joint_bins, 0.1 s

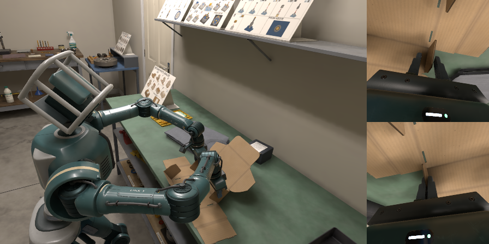R joints 100 34 -107 89 84 -69 57, 572 -163 56, 30 -1 -95, -1 100 -1, 2. L joints 97 13 -102 70 -86 78 -123, 569 46 61, 14 -1 -99, -1 100 -1, 32. Torso joints 351. Base. Camera 137 -808 781, 33 83 -45, 94 -35 4

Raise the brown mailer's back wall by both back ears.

129 133 125 141 110 133 143 1 126 121 131 109 138 141 115 75 128 128 128 128
